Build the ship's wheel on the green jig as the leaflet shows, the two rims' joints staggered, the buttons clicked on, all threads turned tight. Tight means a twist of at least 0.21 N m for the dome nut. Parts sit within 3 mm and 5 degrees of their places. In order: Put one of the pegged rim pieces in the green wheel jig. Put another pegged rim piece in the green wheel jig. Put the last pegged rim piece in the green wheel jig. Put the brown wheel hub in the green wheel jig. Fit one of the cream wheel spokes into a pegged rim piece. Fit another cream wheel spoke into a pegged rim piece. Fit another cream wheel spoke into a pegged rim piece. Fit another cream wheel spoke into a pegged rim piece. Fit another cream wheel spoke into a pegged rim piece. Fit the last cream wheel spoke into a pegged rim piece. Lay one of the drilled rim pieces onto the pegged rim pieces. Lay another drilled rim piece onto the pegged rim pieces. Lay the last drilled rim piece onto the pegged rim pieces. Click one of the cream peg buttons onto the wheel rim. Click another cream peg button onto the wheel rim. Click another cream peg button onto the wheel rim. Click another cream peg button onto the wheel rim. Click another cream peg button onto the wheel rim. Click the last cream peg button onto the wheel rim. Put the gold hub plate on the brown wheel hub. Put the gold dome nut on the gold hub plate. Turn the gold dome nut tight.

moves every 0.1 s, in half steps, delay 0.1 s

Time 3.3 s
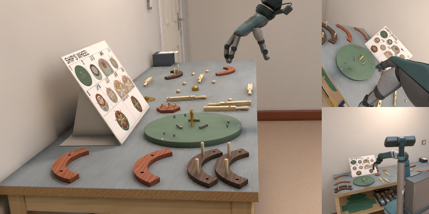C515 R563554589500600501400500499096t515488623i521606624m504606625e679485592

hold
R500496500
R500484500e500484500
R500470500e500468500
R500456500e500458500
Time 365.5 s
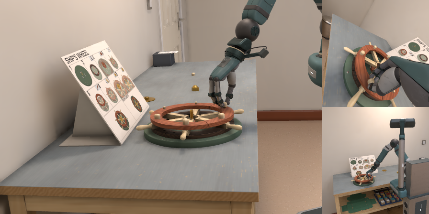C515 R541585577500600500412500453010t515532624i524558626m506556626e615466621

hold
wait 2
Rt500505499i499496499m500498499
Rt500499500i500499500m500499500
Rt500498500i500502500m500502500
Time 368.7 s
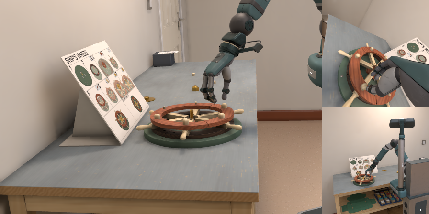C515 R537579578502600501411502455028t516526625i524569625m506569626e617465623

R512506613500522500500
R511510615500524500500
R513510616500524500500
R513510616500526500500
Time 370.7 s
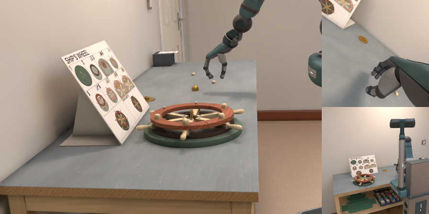C515 R551586693501600499413501548033t515523625i524570625m506571626e623462658

R516510620502524500500
R516510620502522500500
R516510620502522500500
R515508616502520500500
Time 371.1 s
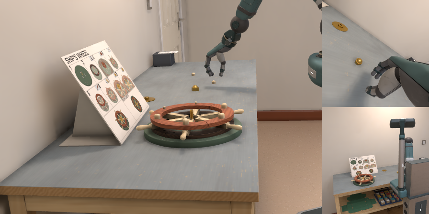C515 R553588717501600499422501563033t515523625i524570625m506571626e620466668

R514508596502516500500
R511506569502512501500
R508504548502508501500
R506502533500504500500
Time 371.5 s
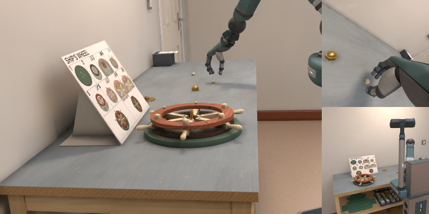C515 R556590736500600500430501572033t515523625i524570625m506571626e618471677

R504502517500502500500
hold
hold
R490520501500498500500
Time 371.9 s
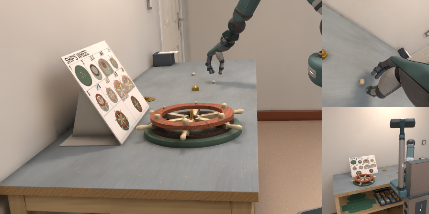C515 R556591740500600500432500573033t515523625i524570625m506571626e618472679

R481540499
R483544498500498500500
R491534498
R500522498
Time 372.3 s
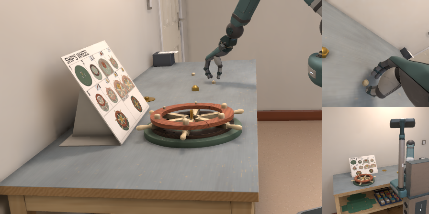C515 R554597740500600500431500572033t515523625i524570625m506571626e615476682

R500516500
R500510500
hold
R500502500
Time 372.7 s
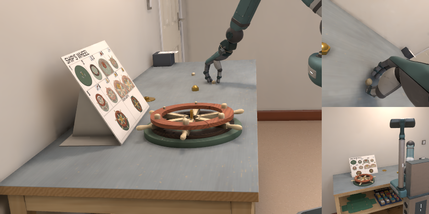C515 R553601740500600500431500572033t515523625i524570625m506571626e613478684

hold
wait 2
R499500494500498500500
R498500490
R498500490
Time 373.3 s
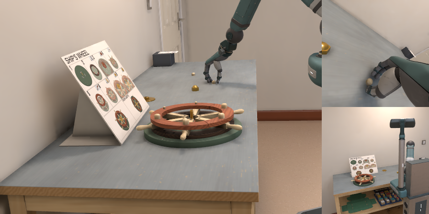C515 R553601740500600500431500572033t515523625i524570625m506571626e613478684

R499500494
hold
hold
Rt500507500i500496501m500494500
hold
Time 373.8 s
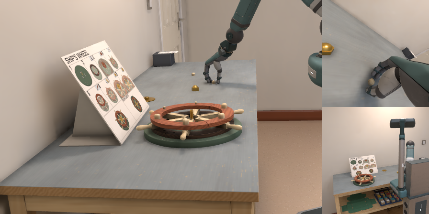C515 R553601739500600500430500572033t515523625i524570625m506571626e613478683

Rt500507500i500495500m500494500
Rt500506500i500493500m500494500
Rt500505500i500493500m500494500
Rt500505500i500494500m500494500
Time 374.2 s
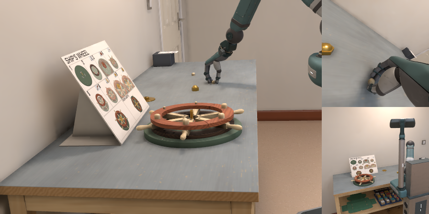C515 R553601739500600500430500572019t515530625i524565626m506564626e613478683

R500500500t500506499i500493499m500494499
Rt500501499i500498499m500496499
Rt500506498i499496499m500498499
Rt501510497i498495498m500497498
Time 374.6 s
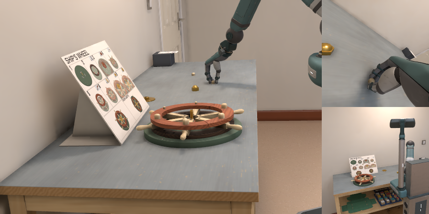C515 R553601739500600500430500572012t515532625i525560626m506558626e613477683

R500494500t501514496i498494498m500496498
R500462498
R500430492500498500500t501512497i499493498
R495422464500494500500
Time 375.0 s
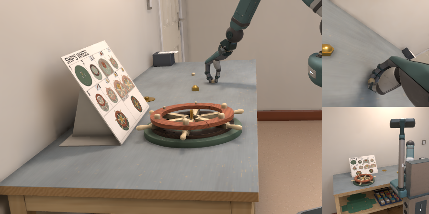C515 R553598739500600500430500572010t515534624i524560626m507558625e614476682

R485438434500488500500
R477464409500482500500
R475486395500480498500
R474496389498478499500
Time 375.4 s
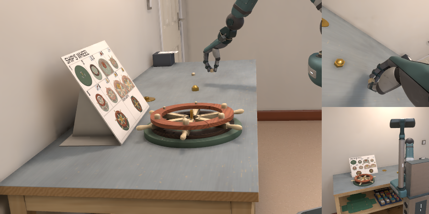C515 R550585726500600501425499566010t515534625i524560626m507558625e619467671

R472498388498478500500
R471498386498476500500
R473498385500476500500
R473498385500474500500
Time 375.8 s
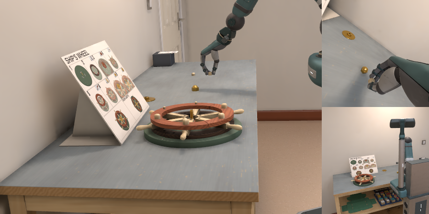C515 R545584704500600500415500552010t515534625i524560626m507558625e620464662

R473498383498474500500
R471496384498474500500
R471498384498474500500
R471498384498472500500
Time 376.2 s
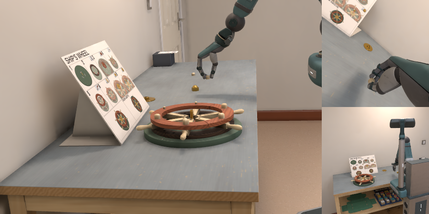C515 R540584681500600500407500535010t515534625i524560626m507558625e620462654

R473498383500472500500t502511497
R473496383498472500500
R473496383498474500500
R472498381498474500500
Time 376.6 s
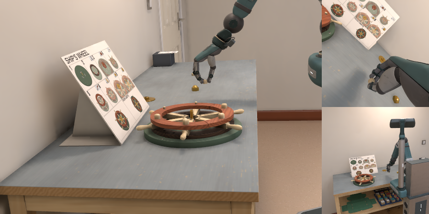C515 R535583658500600500401500516010t515534625i524560626m507558625e619462647

R472498381498474500500
R473498383500474500500
R473498383500474500500
R474498383498476500500
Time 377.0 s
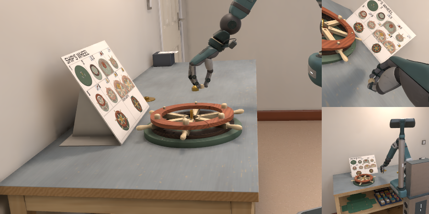C515 R529583634500600500400500497010t515534625i524560626m507558625e616463640

R474498383498476500500
R475496385498478500500
R478498388498480500500
R482498412498484500500
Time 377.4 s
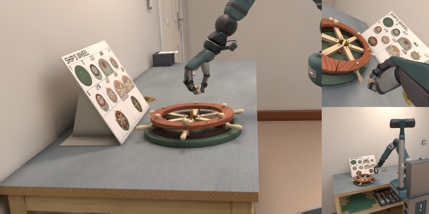C515 R524582611500600500402500480010t515534625i524560626m507558625e611466633

R488500437500488500500
R492498459500492500500
R495498470
R498498482498498500500t503512496
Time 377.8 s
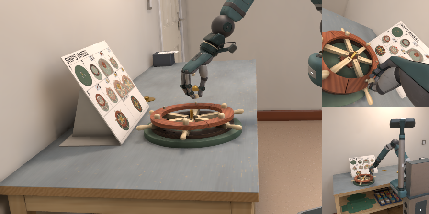C515 R521582597500600500404501470010t515534625i524560626m507558625e609468628

R500500494
hold
hold
hold
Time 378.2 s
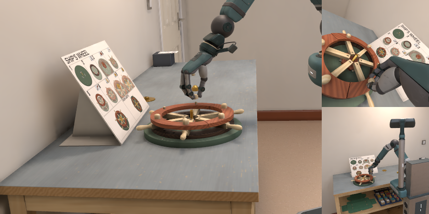C515 R521582595500600500405500470010t516534624i524560626m507558625e608469627

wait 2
R500502502500500500500
R501506506
R503508505t501511497
R500506502
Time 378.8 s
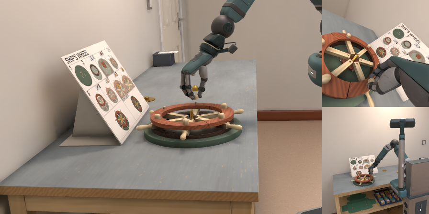C515 R521582595500600500405500470010t516534624i524560626m507558625e608469627

R500504500
R500504500
hold
hold
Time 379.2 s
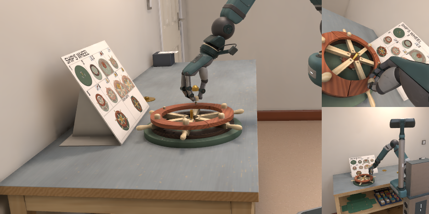C515 R521583595500600500405500470010t516534625i524560626m507558625e608469627

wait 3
R500504500
R498510500
R498510500
R500506500
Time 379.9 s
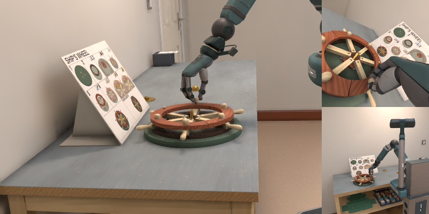C515 R521584595500600500405500470010t516534625i524560626m507558625e607470627

hold
R500502502
hold
R500502500500500498500
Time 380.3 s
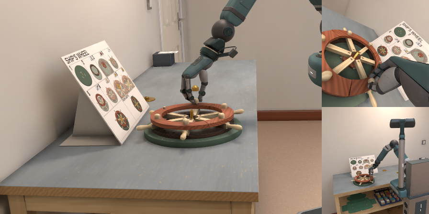C515 R521585595500600500405500470010t516534625i524560626m507558625e606470627

hold
R500500500500500500500
Rt501508497i499494498m500497498
Rt500503499i500498499m500499499
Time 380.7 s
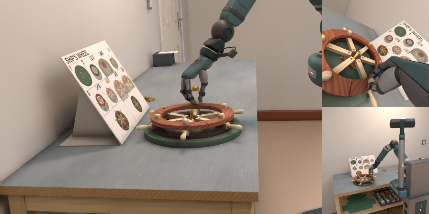C515 R521586595501600500405501470010t516534625i524560626m507558625e606470626

Rt500499500i500501500m500501500
Rt500497500i500504500m500503500
Rt500495500i500505500m500505500
Rt500494500i499506500m500507500
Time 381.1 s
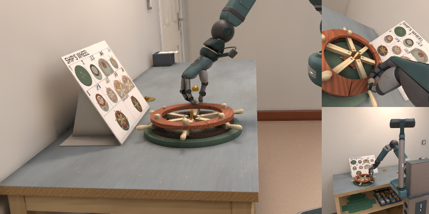C515 R521586595501600500405501470015t516532625i525562626m507560625e606470626

Rt500497500i499503500m500505500
Rm500502500
R500498500
R498486499i500499499
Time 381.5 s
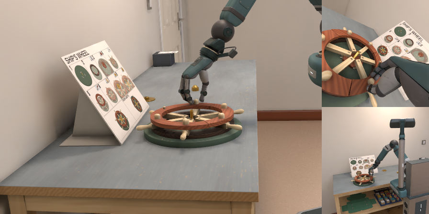C515 R521586595501600500405501470024t516528625i524566626m507566625e606470626

R493474498
R482480492
R473494490
R479506491
